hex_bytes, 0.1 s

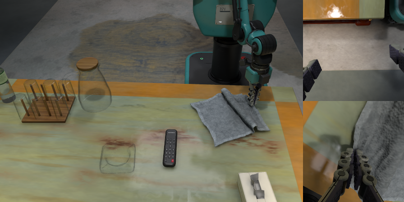R 359 801 929, 0 100 0, -94 0 -33, 2. L 672 573 930, -26 96 -2, -7 0 100, 116. Camera 845, -4 64 77, 100 7 0

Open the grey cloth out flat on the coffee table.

7F076D826800800800FFE800800800800800800000
